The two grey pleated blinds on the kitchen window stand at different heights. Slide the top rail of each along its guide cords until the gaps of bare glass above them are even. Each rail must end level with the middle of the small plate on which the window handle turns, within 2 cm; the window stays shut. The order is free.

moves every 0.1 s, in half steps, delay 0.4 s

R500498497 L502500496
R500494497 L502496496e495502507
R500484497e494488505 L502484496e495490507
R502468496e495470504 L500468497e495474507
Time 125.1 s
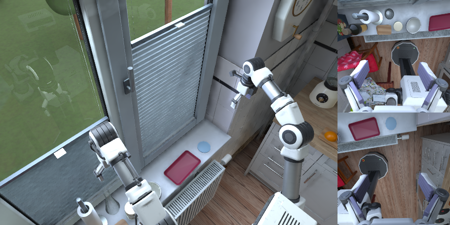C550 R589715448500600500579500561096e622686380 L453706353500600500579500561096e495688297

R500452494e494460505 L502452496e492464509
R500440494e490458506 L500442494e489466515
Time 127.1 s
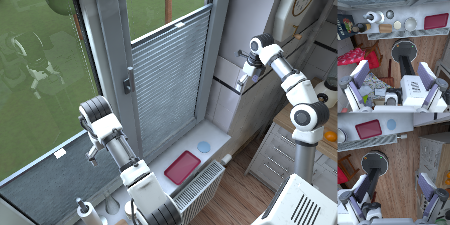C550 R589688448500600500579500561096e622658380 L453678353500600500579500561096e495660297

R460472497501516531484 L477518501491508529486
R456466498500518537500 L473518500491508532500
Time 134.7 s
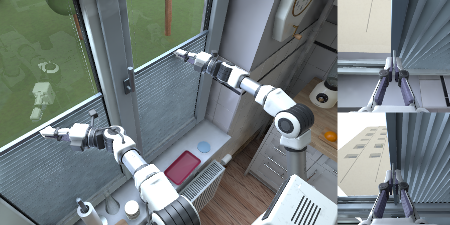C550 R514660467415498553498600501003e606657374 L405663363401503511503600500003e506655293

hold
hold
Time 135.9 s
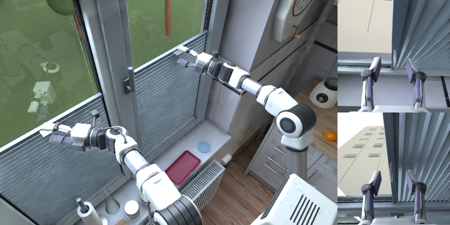C550 R517662465415500552500600500064e609655372 L408662363401500512500600500067e510653292

R535502464 L541502474
R517502477 L522504483
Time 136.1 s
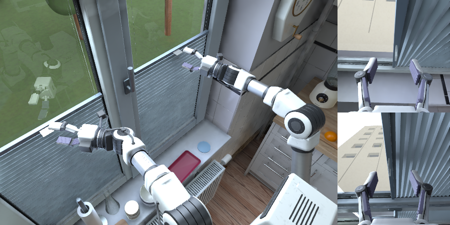C550 R524662460415500552500600500078e616652368 L417662360401500511500600500078e517651290

R505502488500500500500 L508504491
L500500494502498499500
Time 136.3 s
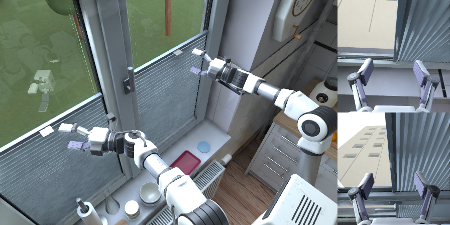C550 R530662455414499552500600501092e623650364 L424661357401499511499600500092e524650288

hold
R502496496
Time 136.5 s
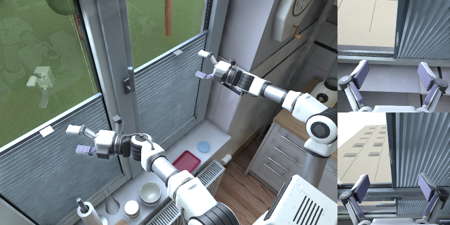C550 R532662453414500551500600500096e625650363 L427662355401499511499600500096e528649287

hold
hold
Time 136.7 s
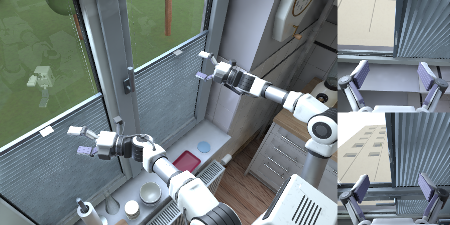C550 R532663453414499552500600501096e626649362 L427662355401500510500600500096e528649287

hold
R502498499
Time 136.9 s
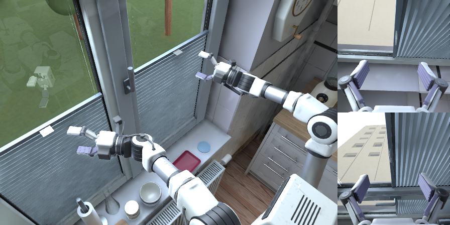C550 R532662453414499551500600501096e626649362 L427662355401500510500600501096e528649287

hold
hold
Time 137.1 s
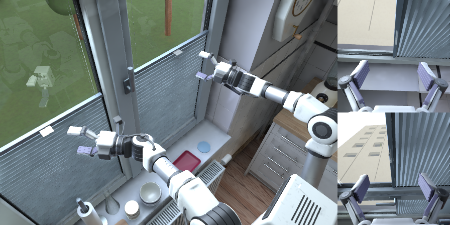C550 R533662453414499551500600501096e626649362 L427662355400500510500600501096e528649287

hold
hold
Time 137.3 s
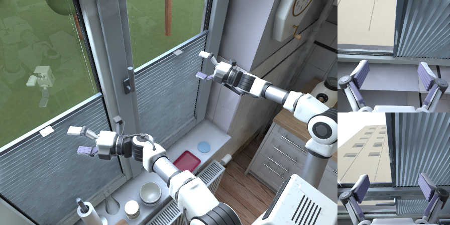C550 R532662453414499551500600501096e626649362 L427662355400500510500600501096e528649287

hold
hold
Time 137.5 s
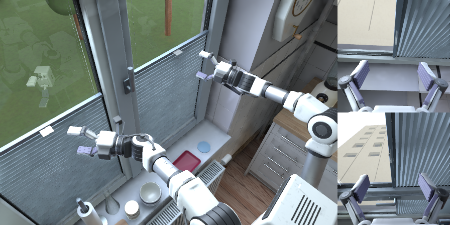C550 R533662453414499551500600500096e626649363 L427662355400500510500600501096e528649287

hold
hold
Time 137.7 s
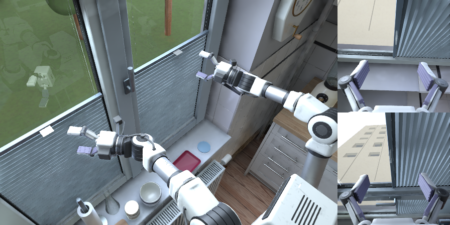C550 R533662453414499551500600501096e626649363 L427662355400500510500600501096e528649287

hold
hold
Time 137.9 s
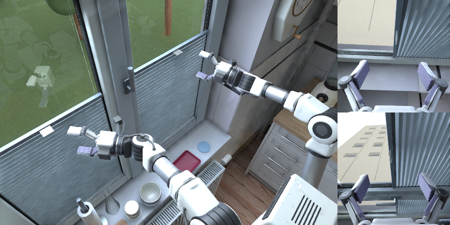C550 R533662453414499551500600501096e626649363 L427662355400500510500600501096e528649287

hold
hold
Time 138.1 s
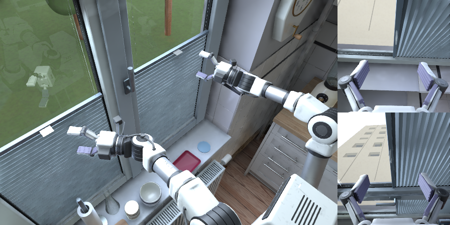C550 R533662453414499551500600501096e626649363 L427662355400500510500600501096e528649287

hold
hold
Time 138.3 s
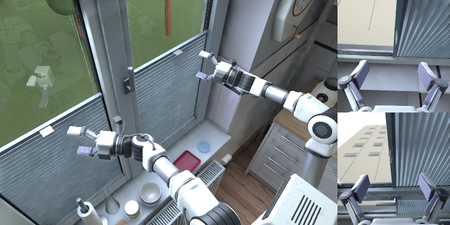C550 R533662453414499551500600501096e626649363 L427662355400500510500600501096e528649287

hold
hold
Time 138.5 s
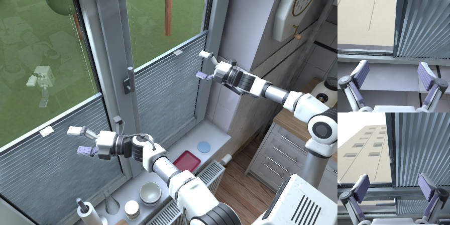C550 R533662453414499551500600501096e626649363 L427662355400500510500600501096e528649287

hold
hold
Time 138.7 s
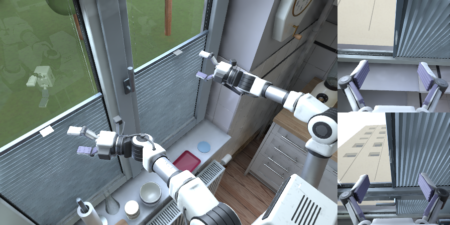C550 R533662453414499551500600501096e626649363 L427662355400500510500600501096e528649287

hold
hold
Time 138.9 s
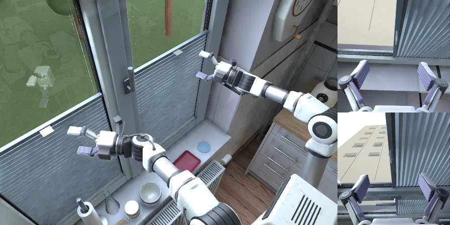C550 R533662453414499551500600501096e626649363 L427662355400500510500600501096e528649287

done
